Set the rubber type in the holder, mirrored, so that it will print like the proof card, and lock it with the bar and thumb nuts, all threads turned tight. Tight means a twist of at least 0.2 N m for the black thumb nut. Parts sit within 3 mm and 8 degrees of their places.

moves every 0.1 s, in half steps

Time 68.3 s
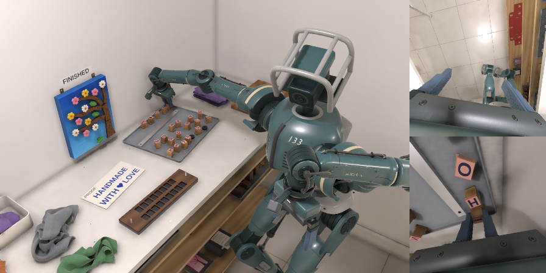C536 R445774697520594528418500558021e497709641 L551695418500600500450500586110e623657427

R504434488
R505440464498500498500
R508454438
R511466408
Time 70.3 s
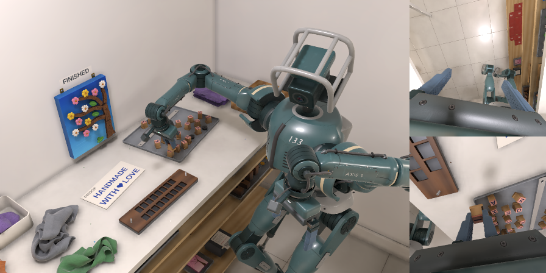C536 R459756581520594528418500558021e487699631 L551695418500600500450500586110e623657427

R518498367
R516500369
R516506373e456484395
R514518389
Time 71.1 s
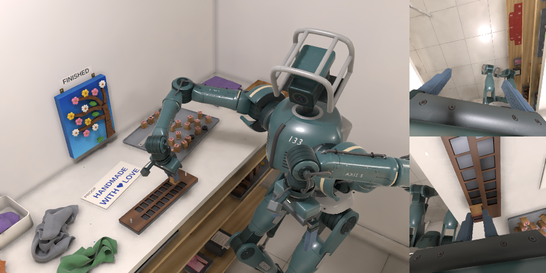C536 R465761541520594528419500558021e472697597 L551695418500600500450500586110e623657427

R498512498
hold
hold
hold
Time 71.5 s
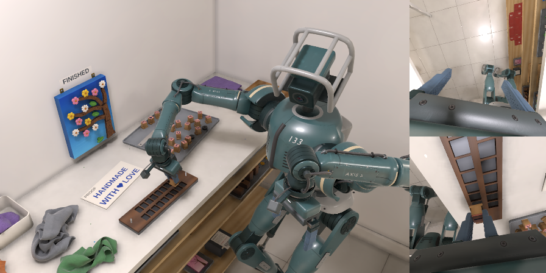C536 R465764541520594528419500558021e472698597 L551695418500600500450500586110e623657427

R510502512500498500500
R517502521
R517502523
R511504516
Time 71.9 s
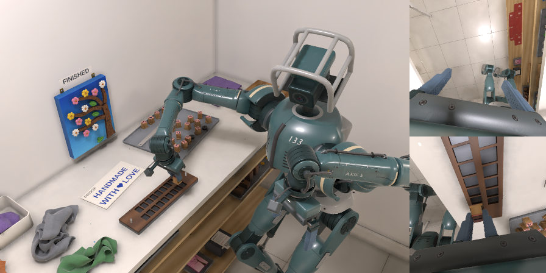C536 R467764544520594528418500557021e473698601 L551695418500600500450500586110e623657427

R504520508
R502534502
R500538500
R500534500
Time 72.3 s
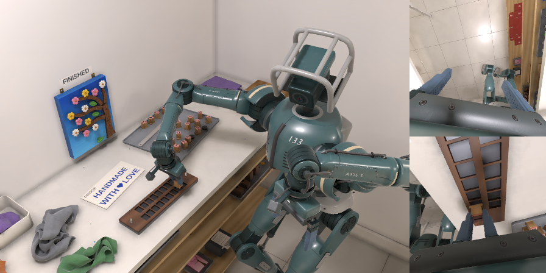C536 R468771545520594528418500557021e472700601 L551695418500600500450500586110e623657427

R500528500
R500520500500498502500
R502514498
R502512498500500500500
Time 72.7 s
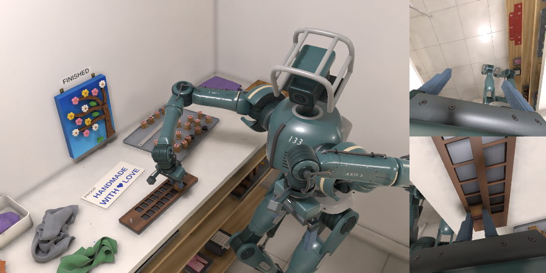C536 R468775545519594528418500557021e472702601 L551695418500600500450500586110e623657427

hold
hold
R502502500500500500512
hold
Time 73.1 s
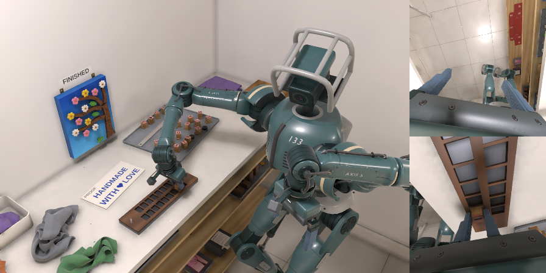C536 R468775545519594529418500557030e472703600 L551695418500600500450500586110e623657427

hold
hold
R500496500
R500482500
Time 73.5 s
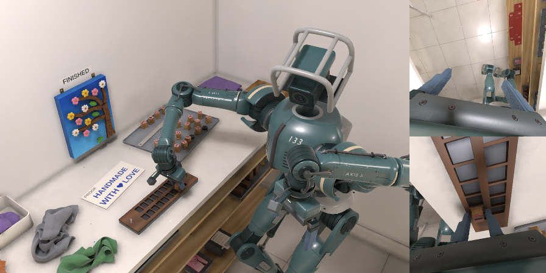C536 R468775545519594528418500557033e472703600 L551695418500600500450500586110e623657427

R498466502
R498452512498498500500
R497446528496496500500e513470540
R492454560492492504500
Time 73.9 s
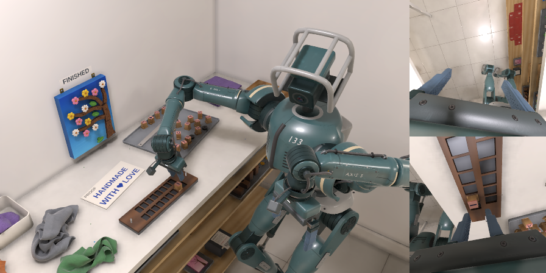C536 R467765549518595526417500555033e473699605 L551695418500600500450500586110e623657427

R489468592488488508500
R486484617486484508500
R486494625484482509500
R484498627482482509500
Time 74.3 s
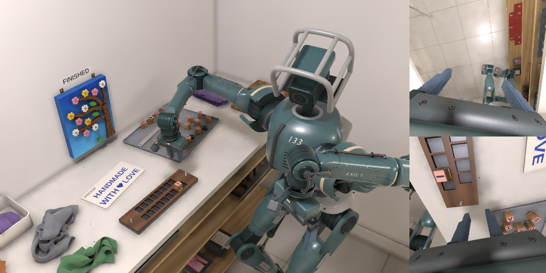C536 R465761573509598517411500545033e486700630 L551695418500600501450500586110e623657427

R486498627482482509500
R486500627482482509500
R486502623482482509500
R488516608484484507500
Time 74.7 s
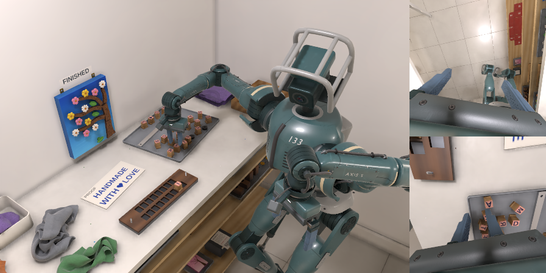C536 R462762599501600504406500533033e510708651 L551695418500600501450500586110e623657427

R491528588490488504500e573528534
R496532554496492502500e539520515
R497528522498496500500
R498520506
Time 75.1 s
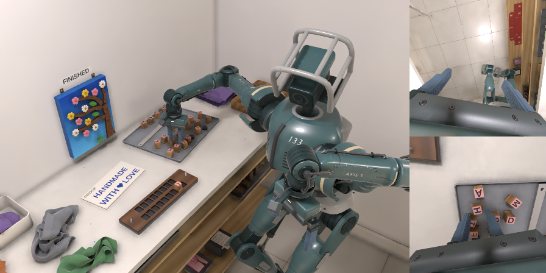C536 R461768609500600500404500528033e520712655 L551695418500600500450500586110e623657427

R500512502
hold
R500502500
hold
hold
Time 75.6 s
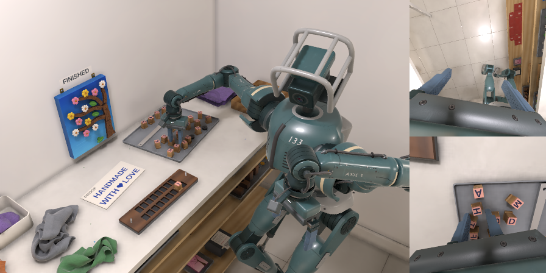C536 R461769609500600500404500528033e520712655 L551695418500600500450500586110e623657427

R502510500
R504522500500498500500
R504534500
R502540500
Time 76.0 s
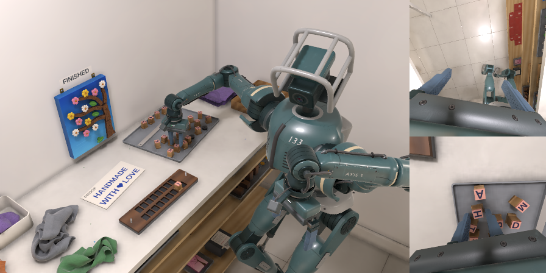C536 R461774609500600500404500528033e520712656 L551695418500600500450500586110e623657427

R500534500
R500520500
R500508500
hold
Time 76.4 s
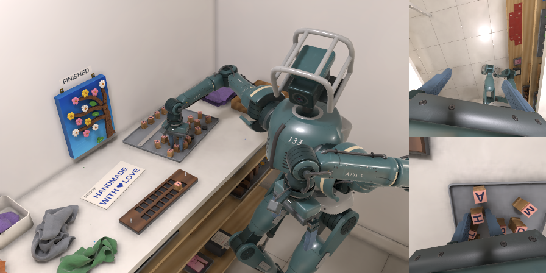C536 R461778609500600500404500528033e520711655 L551695418500600500450500586110e623657427

hold
R500500500500500500480
hold
hold
hold
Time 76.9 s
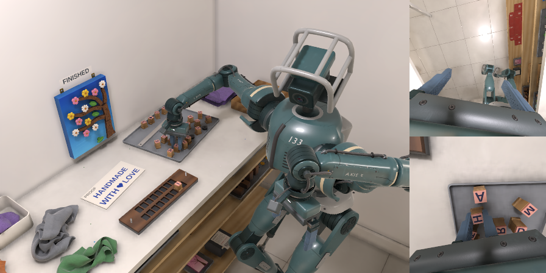C536 R461778609500600500404500528021e520711655 L551695418500600500450500586110e623657427

hold
hold
R500484500
R500466500
R500446498
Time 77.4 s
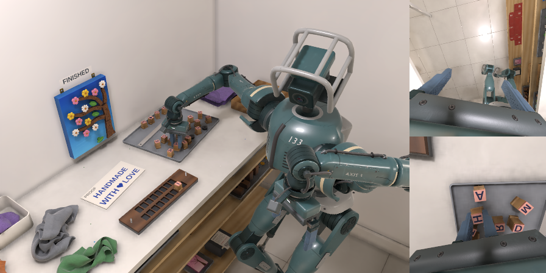C536 R461775609500600500404500528021e520711656 L551695418500600500450500586110e623657427

R500436492
R499442472500504500500
R498454444500510500500
R497472412500516500500
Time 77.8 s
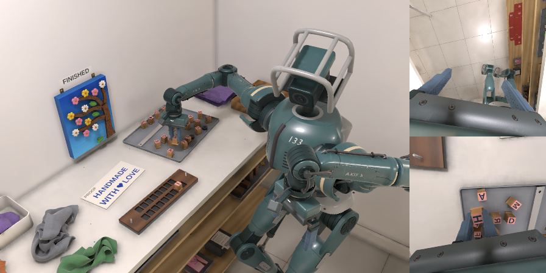C536 R461763603500600500405500531021e517710654 L551695418500600500450500586110e623657427

R498484390500520500500
R498492378500520500500
R498494376500522500500e414468437
R498496374498522500500e413462425
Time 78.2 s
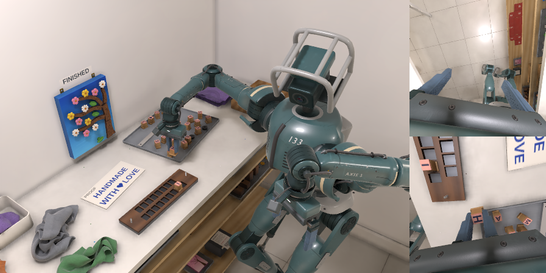C536 R461761579500600501410500544021e499704643 L551694418500600500450500586110e623657427

R498498380498522500500
R499510398498518500500
R499522420498514500500
R498526452
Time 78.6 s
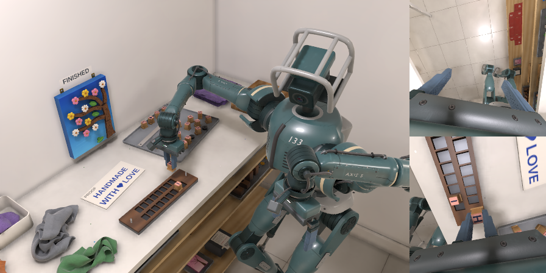C536 R461763557500600500417500556021e485699628 L551695418500600500450500586110e623657427

R499526480
R500518496500500500500
R500510498
hold
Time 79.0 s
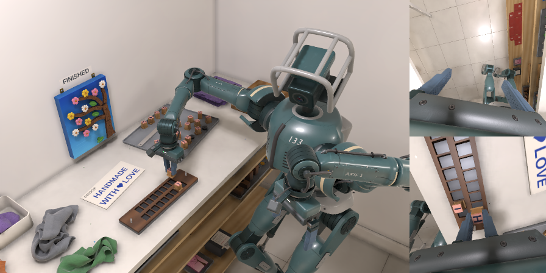C536 R460766554500600500418500557021e483700625 L551695418500600500450500586110e623657427

hold
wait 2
R500512502500502500500
R500526502
R500534502
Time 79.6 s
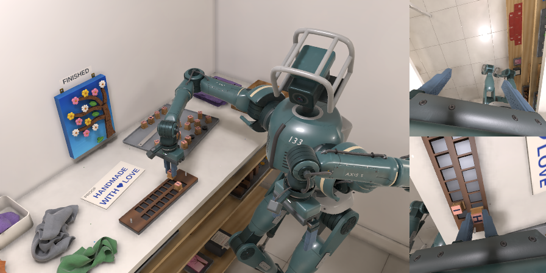C536 R461769554500600500418500557021e483701625 L551695418500600500450500586110e623657427

R498532500
R500526500
R500518500
R498514502
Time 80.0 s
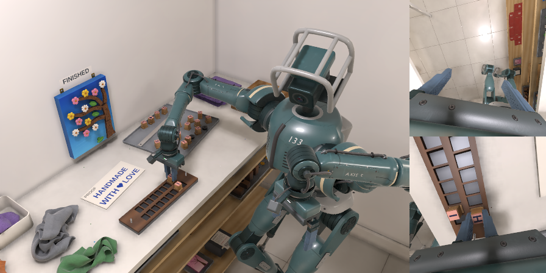C536 R460775554500600500418500557021e482702624 L551695418500600500450500586110e623657427

R498512502
hold
hold
hold
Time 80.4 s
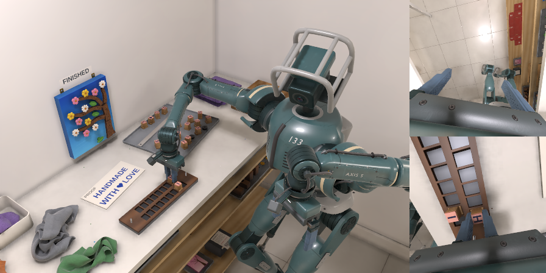C536 R460776554501600500418501557021e482703624 L551695418500600500450500586110e623657427

R498502502500500502512
hold
R498500500
hold
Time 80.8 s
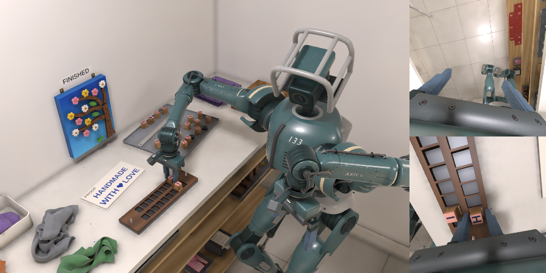C536 R460777555500600500418500558033e482703625 L551695418500600500450500586110e623657427

R500488498
R500472500
R502456508
R505446522500498498500
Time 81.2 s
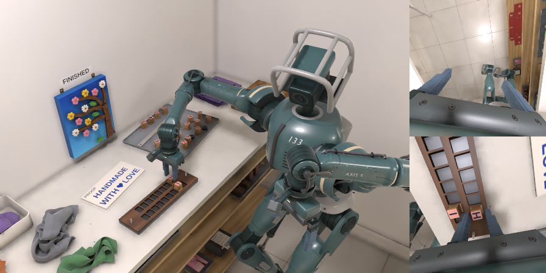C536 R460771555500600500418500557033e483702626 L551695418500600500450500586110e623657427

R506448552500490500500
R509460590502478500500
R514474618502466500500
R516486630500460498500
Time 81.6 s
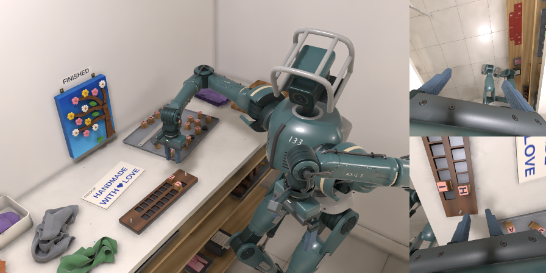C536 R462763568500600500412500548033e495703640 L551695418500600500450500586110e623657427

R517494636500456498500
R515498636502456500500
R517500636502454500500e608542552
R517498636502454500500
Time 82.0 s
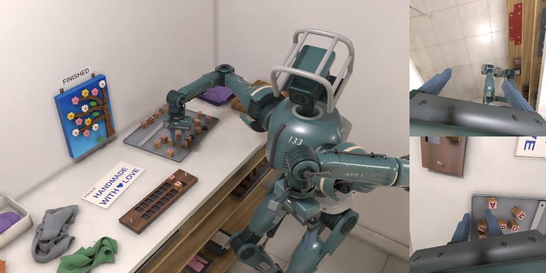C536 R465761600500600500401500514033e518711655 L551695418500600501450500586110e623657427

R517498636500456500500
R515498638502456500500e587526519
R515498638502454500500e576526511
R515498634502454500500e564506508
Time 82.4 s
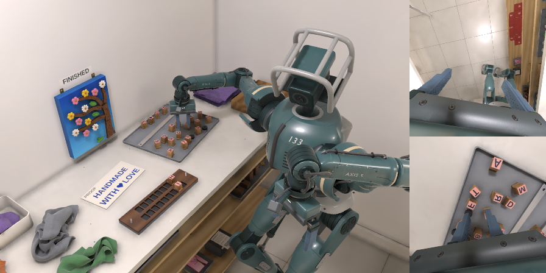C536 R469761629500600499402500482033e537718659 L551695418500600500450500586110e623657427

R517500636502456500500e552488506
R515502636502456500500
R514512626502460500500
R512524606502470500500
